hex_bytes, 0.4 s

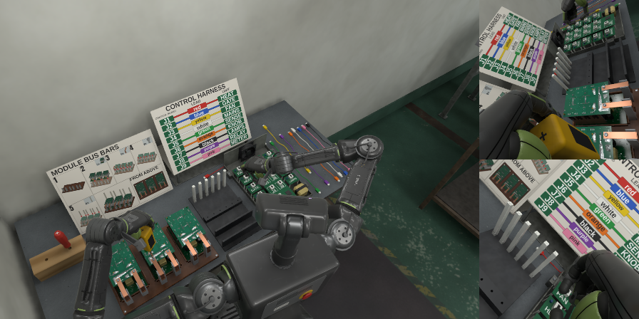R 103 1166 846, -8 100 6, -78 -10 62, 9, tips 17 30 106, 18 64 108, 6 43 74, -10 40 66, -22 39 59. L -256 1046 518, 3 100 -1, -43 0 -90, 35, tips 15 -21 124, 22 -71 126, 5 -71 125, -13 -64 121, -27 -66 109. Base. Camera 1339, 4 78 63, 100 -5 0

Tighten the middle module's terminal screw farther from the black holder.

800800800800800800E848008008008008008008008008008008008008008008008007FB84C800800800CA4800800800800800800800800800800800800800800800800800800
